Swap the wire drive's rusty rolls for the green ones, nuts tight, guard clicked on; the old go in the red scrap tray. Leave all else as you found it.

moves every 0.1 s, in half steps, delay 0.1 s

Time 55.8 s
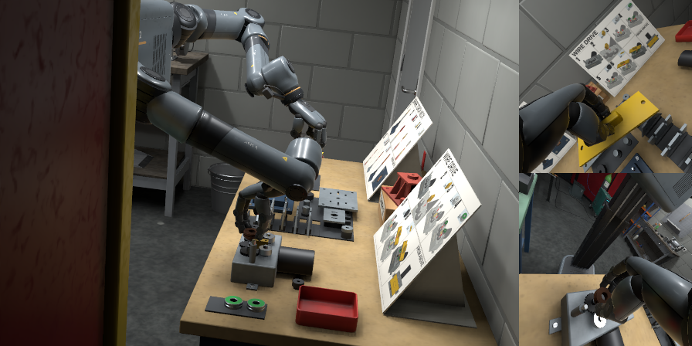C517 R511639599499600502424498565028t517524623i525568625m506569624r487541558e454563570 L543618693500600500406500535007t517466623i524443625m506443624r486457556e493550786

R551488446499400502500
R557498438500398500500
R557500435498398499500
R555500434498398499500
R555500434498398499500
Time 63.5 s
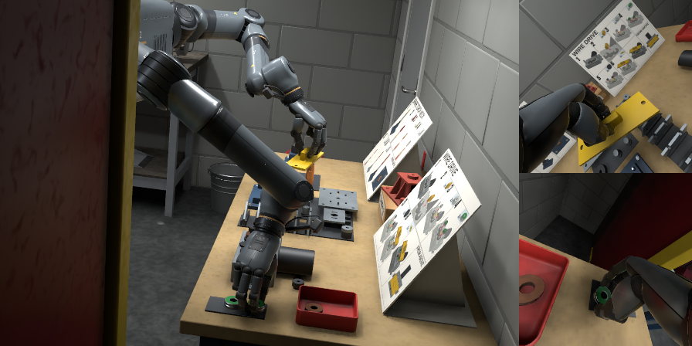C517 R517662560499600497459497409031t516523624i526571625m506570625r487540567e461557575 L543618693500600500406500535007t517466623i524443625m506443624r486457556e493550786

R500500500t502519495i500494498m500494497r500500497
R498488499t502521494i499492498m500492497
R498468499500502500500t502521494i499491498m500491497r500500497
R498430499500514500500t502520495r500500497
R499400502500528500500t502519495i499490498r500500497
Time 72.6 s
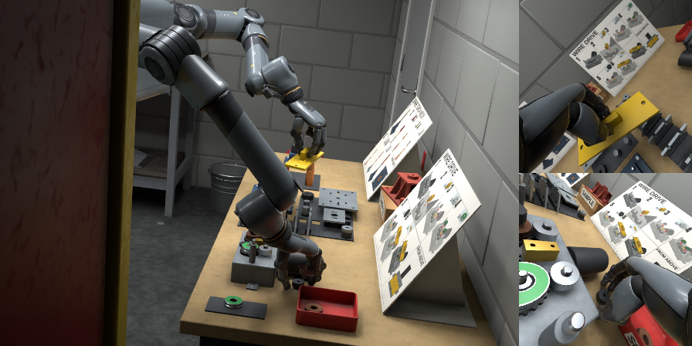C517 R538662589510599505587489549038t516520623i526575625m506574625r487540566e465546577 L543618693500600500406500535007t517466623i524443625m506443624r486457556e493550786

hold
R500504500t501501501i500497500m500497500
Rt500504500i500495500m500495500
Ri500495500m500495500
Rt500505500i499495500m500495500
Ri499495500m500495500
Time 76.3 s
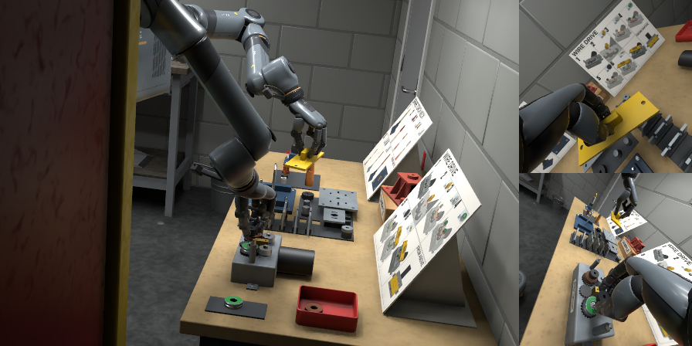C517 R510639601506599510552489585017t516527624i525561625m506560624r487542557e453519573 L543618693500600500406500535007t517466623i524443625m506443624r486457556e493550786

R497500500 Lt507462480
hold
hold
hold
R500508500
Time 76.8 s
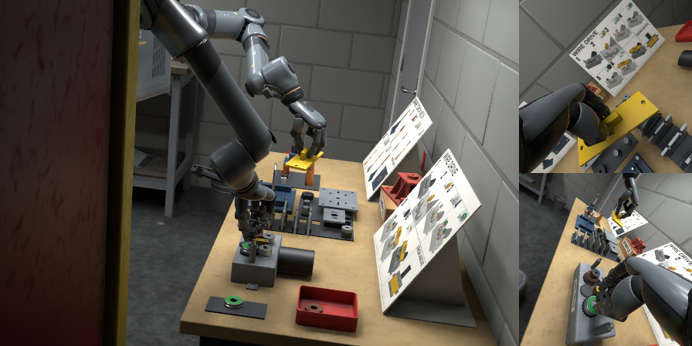C517 R510639601506599510552489585017t516527624i525561625m506560624r487542557e453520573 L543618693500600500406500535007t517466623i524443625m506443624r486457556e493550786

R500514500
R498518499
R498518499
R500516500
R500510500
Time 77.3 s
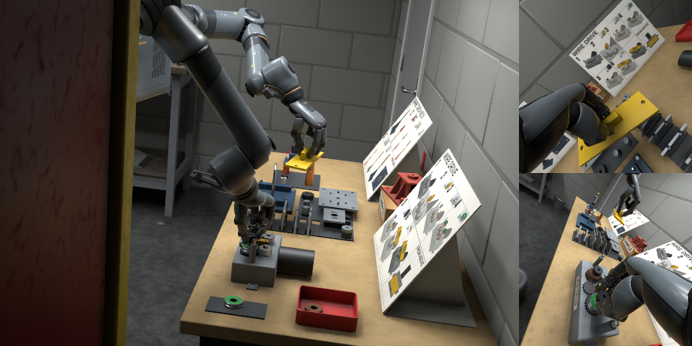C517 R510643601506599510552489585017t516527624i525561625m506560624r487542557e454523572 L543618693500600500406500535007t517466623i524443625m506443624r486457556e493550786

R500504500
R499502502498500499500
hold
hold
R500502500500526500500t502520494i499489496m500492496r500501499
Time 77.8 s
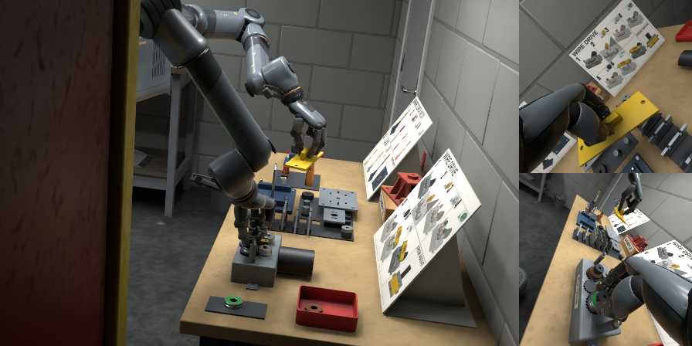C517 R510644601506599509552489585017t516527624i525561625m506560624r487542557e455524572 L543618693500600500406500535007t517466623i524443625m506443624r486457556e493550786

R501502498502552501500t502522493i499488496m500491496
R501502498501560498500t502523493
R501502498501562498500t503523493
R501502498500560500500
R501502498502558501500
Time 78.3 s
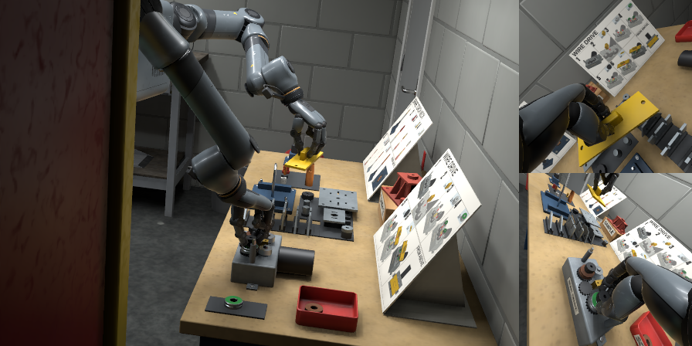C517 R510644601510599506581488557017t515527624i525560625m506560624r486543556e445526566 L543618693500600500406500535007t517466623i524443625m506443624r486457556e493550786

R500502497502556501500
R499502494500556500500e431574468
R499502494498556499500
R501502496498560499500
R502502494500580500500
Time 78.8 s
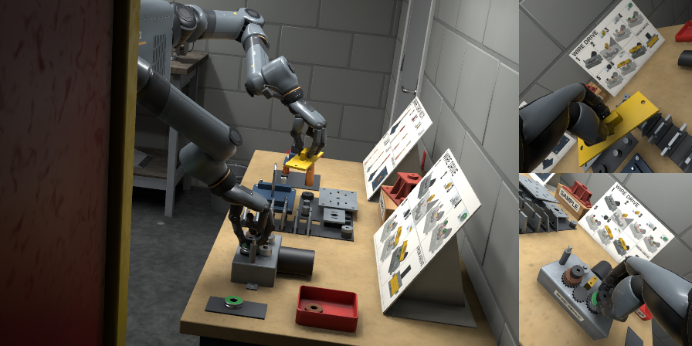C517 R511644601511599501599489509017t516527623i525561625m506561624r486543556e429541556 L543618693500600500406500535007t517466623i524443625m506443624r486457556e493550786

R502502494500604497500
R500502493500614497500e571560526
R500502493498614499500
R500502493497616500500
R499502494499618502500e583556556
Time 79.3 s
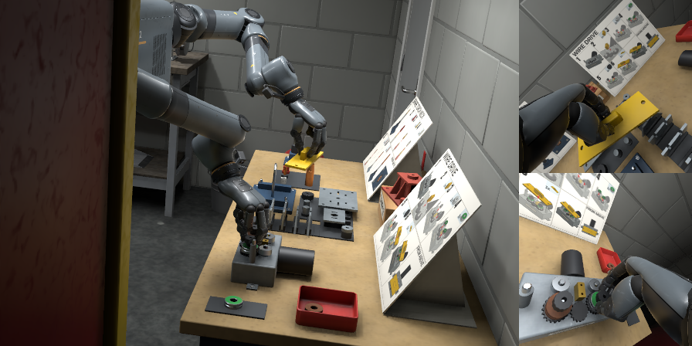C517 R511644601508599493569489429017t516527624i525560625m506560624r486543556e440556561 L543618693500600500406500535007t517466623i524443625m506443624r486457556e493550786

R498504493499616502500e588520562
R498502493499614502500e584492561
R496502495499614502500e577478561
R495502496500614503500e562474554
R495502496500614503500e550478550
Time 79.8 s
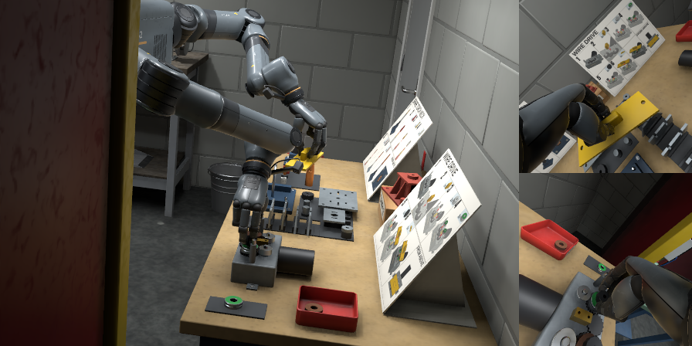C517 R511645600498599490471489405017t516526624i525560625m506559624r486543556e462560576 L543619693500600500406500535007t517466623i524443625m506443624r486457556e493550786

R498500496499616502500e526502535
R498500496500616500500
R497500498500614500500
R497500498502614501500
R497500498502614501500
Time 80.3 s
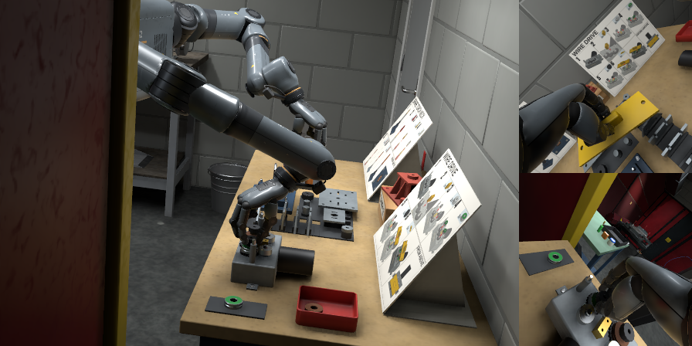C517 R511645600489599497403489479017t516526624i525560625m506560624r486543556e468563584 L543618693500600500406500535007t517466623i524443625m506443624r486457556e493549786

R497500498500614500500
R497500498500612500500
R497500498500594500500
R498498499501572498500
R500498497501540498500
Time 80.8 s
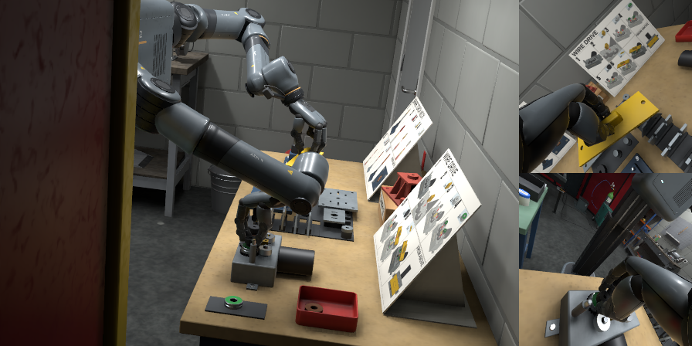C517 R510645601492599507429489570017t515527623i525560625m506560624r486543556e455570574 L543618693500600500406500535007t517466623i524443625m506443624r486457556e493549786

Rt505523493
hold
R501500498500502500500
hold
R498498499
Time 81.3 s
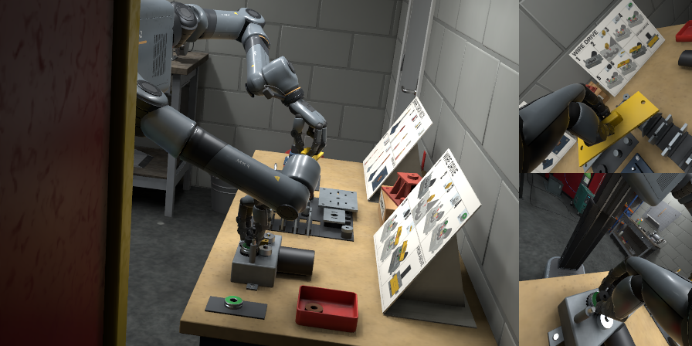C517 R511645601494599509442489581017t516527623i525561625m506561625r486543556e451571571 L543618693500600500406500535007t517466623i524443625m506443624r486457556e493549786

hold
hold
Rt504517496i499490497m500492497
R498500499500502500500t501506499i500497499m500497499 Lt505462480
R498500499500504500500t500499500i500501500m500501500
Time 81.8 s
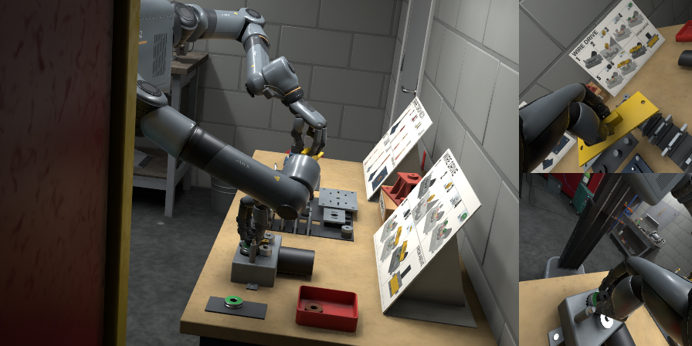C517 R511645601494599509443489581017t516527624i525561625m506561625r486543556e451571571 L543618693500600500406500535007t517466623i524443625m506443624r486457556e493549786

Rt500499500i500501500m500501500
R498500499500504500500t500499500i500502500m500502500
Rt500498500i500502500m500502500
R500500500500504500500t500495499i501507499m500507499r500499502
R500498500500498500500t501494499i501509499m500510499r500499505
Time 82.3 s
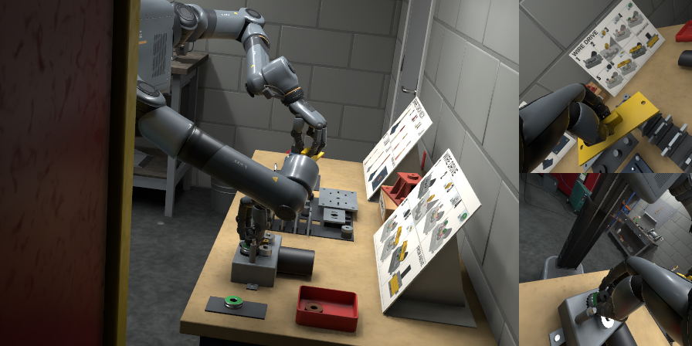C517 R510645600494599509445489583022t515525624i525564625m506564625r486543556e450571570 L543618693500600500406500535007t517466623i524443625m506443624r486457556e493549786

R502490497500470500500t501498500i501507500m500507500r500499505
R506484495501438498500t501501500i500503500m500502500r500499505
R509486502501412498500r500499505
R506492505500394500500r500499504
R502494507497386500500r500499503
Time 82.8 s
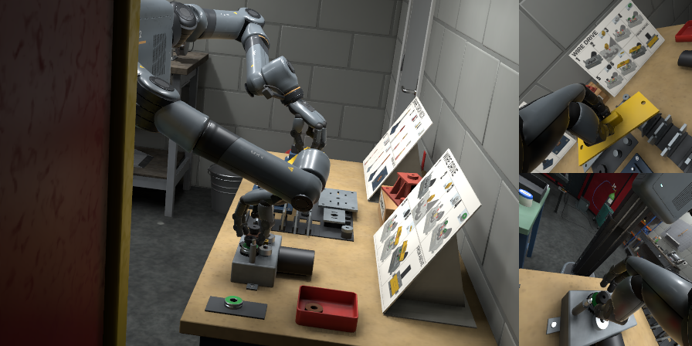C517 R511643599492599508423489563034t516521623i526572625m506572624r487541563e459569576 L543618693500600500406500535007t517466623i524443625m506443624r486457556e493549786

R501496506497386500500e546454535
R498498506497386500500
R498498503498386499500e522446511
R496500505500386500500
R496500505497388500500
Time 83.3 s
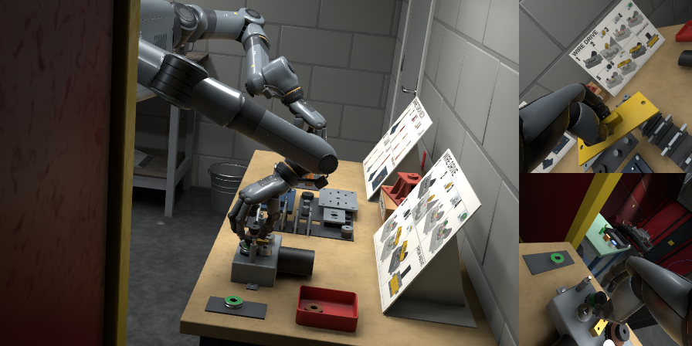C517 R512642600491599495411490455033t517522623i526572625m506571624r487540566e469557584 L543618693500600500406500535007t517466623i524443625m506443624r486457556e493550786

R495500504497386500500
R496498502500386500500
R494498501500388500500
R494500501498388499500
R496500499498388499500
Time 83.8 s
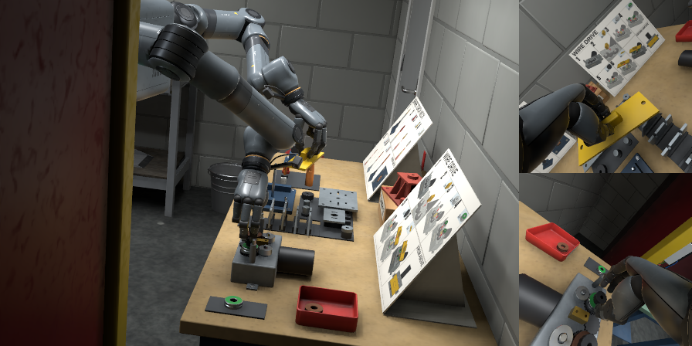C517 R511642601500599489495489401033t517522623i526572625m506571624r487540566e467543580 L543618693500600500406500535007t517466623i524443625m506443624r486457556e493549786

R496500499500388500500
R498498496500388500500
R498502496500388500500m500503501
R498502496503388500500e409474448
R496500495503390500500e388500440
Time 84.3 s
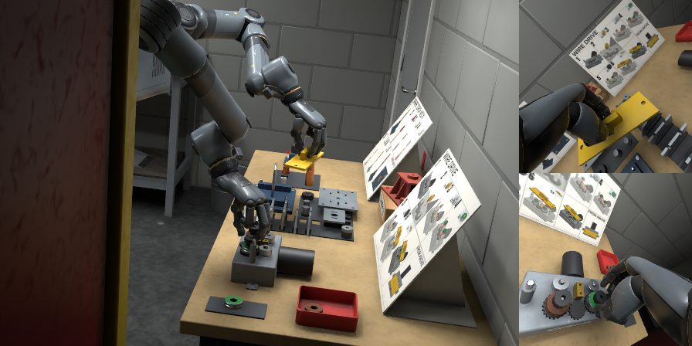C517 R510642601509599492578488439033t517522623i526572625m506571624r487540566e453529569 L543618693500600500406500535007t517466623i524443625m506443624r486457556e493549786

R496498492500388500500e399510451
R499500492500388500500e459492484
R505504494503388500500
R511506496504392498500e584468549
R510510493501408498500e582488547
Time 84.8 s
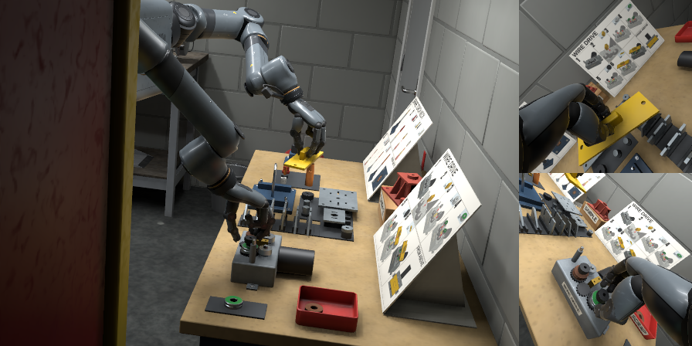C517 R508643601510599504587489547033t517522623i526572625m506571625r487540566e440526563 L543618692500600500406500535007t517466623i524443625m506443624r486457556e493549786

R509512494501432498500e560510533
R502510497502464501500e532512517
hold
hold
hold
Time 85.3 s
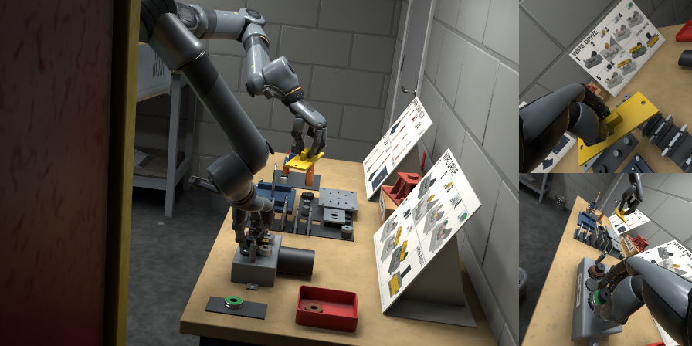C517 R509645600506599510551488585033t517522623i526572625m506571625r487540566e453525570 L543618693500600500406500535007t517466623i524443625m506443624r486457556e493550786

hold
hold
R503500500 Lt507462480i498526486
R503500500
hold
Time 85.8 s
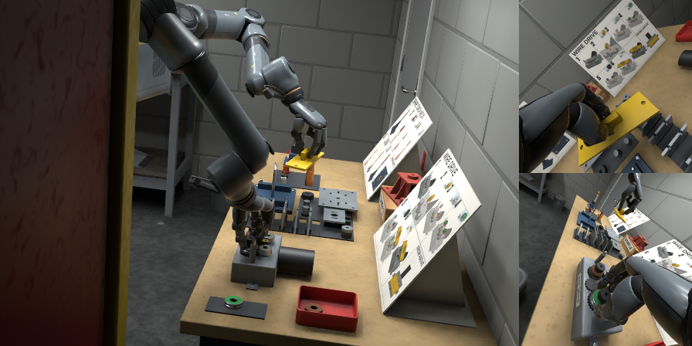C517 R510645600506599510552488585033t517522623i526572625m506571625r487540566e453526570 L543618693500600500406500535007t517466623i524443625m506443624r486457556e493550786

hold
Rt500502500i500497500m500497500
R500498500500502500500t500504500i500495500m500495500
R500498500500504500500m500495500
Rt500504500i500495500m500495500
R498500499500502500500i500495500m500495500
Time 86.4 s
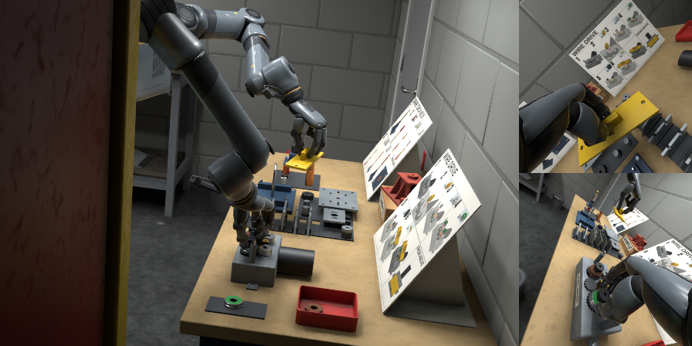C517 R510645600506599510553488584026t517525623i525567625m506567625r487540566e453525570 L543618693500600500406500535007t517466623i524443625m506443624r486457556e493550786

R500500500500504500500t500503500i500497500m500495500
Rt500503501i500500499m500499500
R498500499500506500500t500503500i500496499m500498499
R498500499500522500500t501512497i499492498m500494497r500501498
R498502499500542500500t502517494i499489497m500490496r500500497
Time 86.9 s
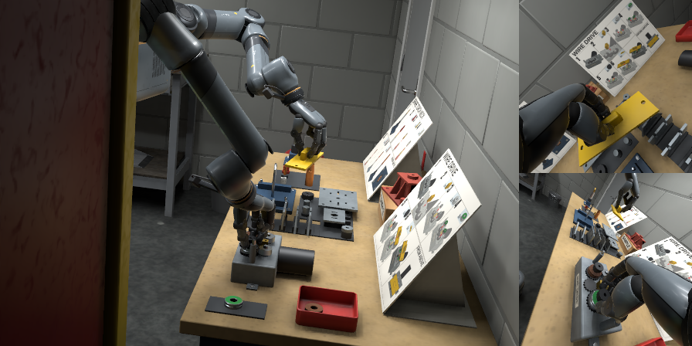C517 R510645600506599510555488583021t517527624i525566625m506564625r487540566e452525570 L543618693500600500406500535007t517466623i524443625m506443624r486457556e493550786

R498500499500558500500
R499500502500568500500t503517495i499489497m500491497r500500497
R498500503500572500500t503521493i499487496m500490496r500500497
R494500501500572500500t504524492i499486496m500490496r500500497e408572450
R496500499500570500500t504525491m500489495r500500497
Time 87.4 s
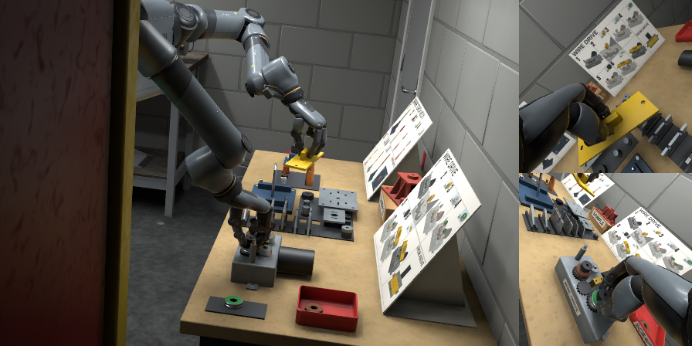C517 R510645601510599505590489542017t516529623i525563624m506561624r487540562e439530561 L543618693500600500406500535007t517466623i524443625m506443624r486457556e493550786

R496500499500572500500e465562483
R497500500501584498500i499484495r500501497
R500500503500600497500
R500500503498612499500e570560523
R502500504498614499500t504523492r500501499
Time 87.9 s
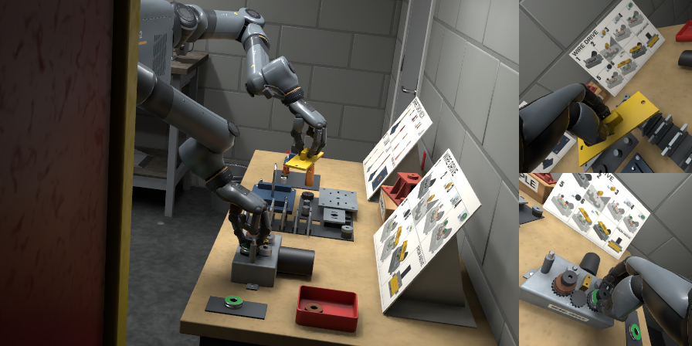C517 R510645601511599498597489478016t516530623i525565625m506561624r487541558e432547557 L543618693500600500406500535007t517466623i524443625m506443624r486457556e493550786

R503500502498614499500
R503500502500612500500
R503502502499614502500e580546561
R504502501500614503500e585510567
R504500501499614502500e580482566
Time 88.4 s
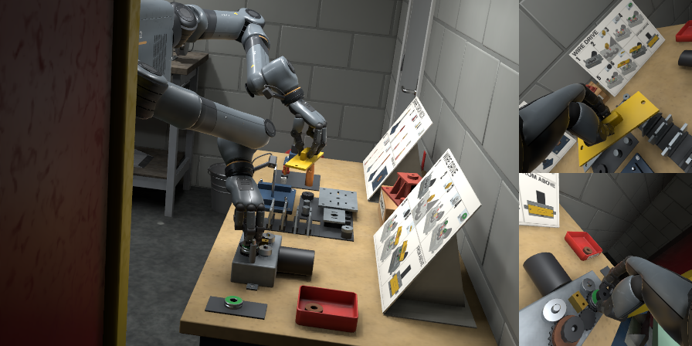C517 R511645601502599489518489402016t517529623i525564625m506560624r487542557e453562569 L543618693500600500406500535007t517466623i524443625m506443624r486457556e493550786

R504500501499612502500e570472563
R506500499500612500500e551478552
R507500498501612498500e529502537
R506498495501612498500
R506500495500614500500
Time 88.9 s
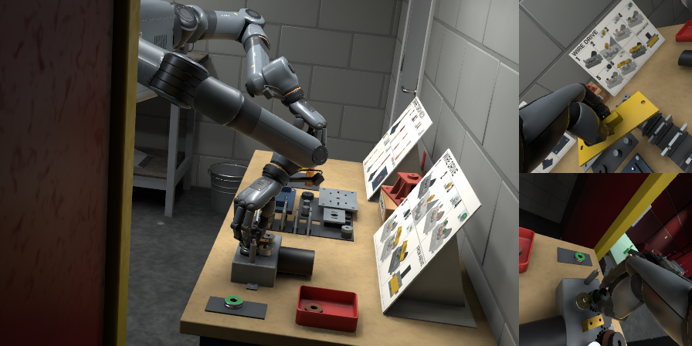C517 R511645601491599492424489436016t516529623i525564625m506560624r487542557e469559584 L543618693500600500406500535007t517466623i524443625m506443624r486457556e493550786

R505500494500612500500
R503498492501612498500
R502498491501612498500
R502498491500612500500
R502498491500598500500
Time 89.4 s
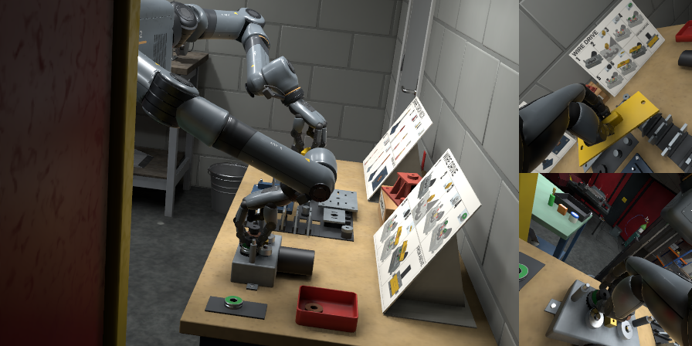C517 R511645601489599504407488535016t516530623i525564625m506561624r487542557e464569581 L543618693500600500406500535007t517466623i524443625m506443624r486457556e493549786

R502498491500578497500
R500498493500548497500
R502498494501520498500
hold
hold
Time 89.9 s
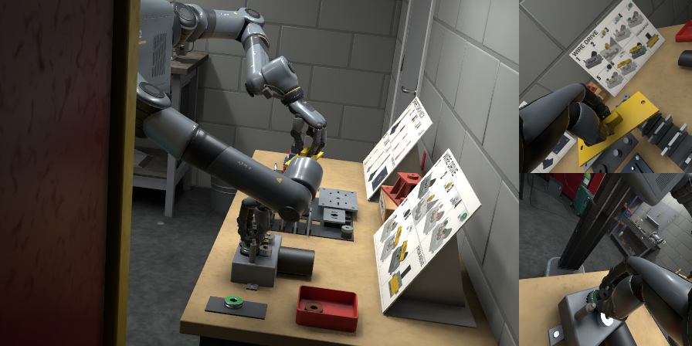C517 R511645600493599509442488581016t516530623i525564625m506561624r487542557e453572573 L543618693500600500406500535007t517466623i524443625m506443624r486457556e493549786

R502498494500502497500t504521493i499485495m500490496r500501500
Rt502510497i499493498m500496498
R501498496498502499500t500499500i500501500m500500499r500499500
R501498496498502499500m500501500r500499500
R501498496498504499500t500498500i500501500m500501500
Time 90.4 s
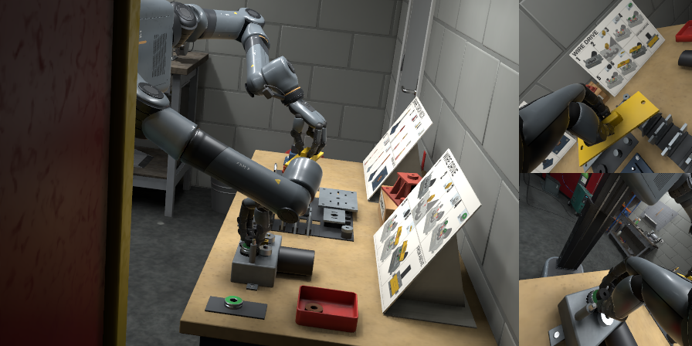C517 R512645600493599510444488582018t516529623i525566626m506563625r486543557e452572572 L543618693500600500406500535007t517466623i524443625m506443624r486457556e493549786

Rt500498500i500501500m500501500
R500500497500502497500t500496500i500503499m500502499
R500498497500498497500t500494500i501506499m500507499r500499504
R500492500500470500500m500507499r500499505
R502484501500438500500t501498500i500502499m500506499r500499505
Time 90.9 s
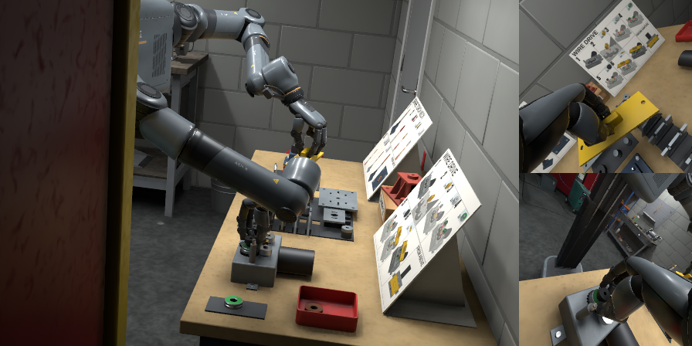C517 R512645600494599509445489583028t516525623i526570625m506568625r487541558e451572571 L543618693500600500406500535007t517466623i524443625m506443624r486457556e493549786

R504486505498410499500i500499500m500502500r500500506
R502492507498394499500i500498500m500499500r500500505
R501496508500388500500t500500501
R501498506498386499500e547456534
R499498504498384499500
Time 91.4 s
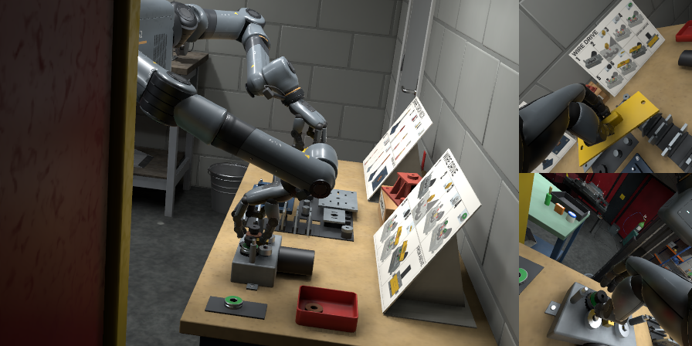C517 R512643600490599504405489528033t517523623i526572625m506572624r487541566e465566582 L543618693500600500406500535007t517466623i524443625m506443624r486457556e493549786

R498498503497384500500
R496500505497386500500e514448505
R496500505498388499500
R496500505500386500500
R494500501499388502500
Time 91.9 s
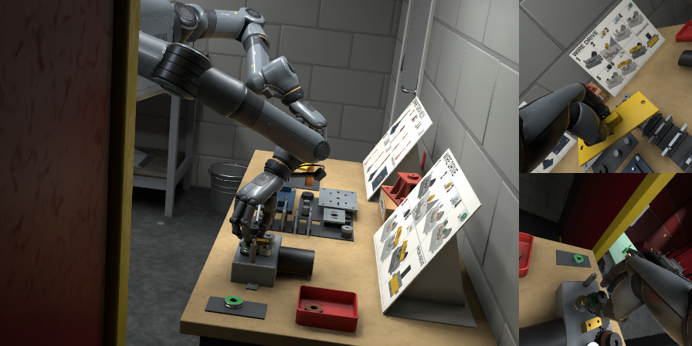C517 R512642601493599492429489430032t516523624i526571625m506571624r487541566e470552584 L543618693500600500406500535007t517466623i524443625m506443624r486457556e493549786

R494498501498388499500
R494500501500388500500e468452466
R494500501500388500500
R494498498498390499500
R499498494500388497500m500503501
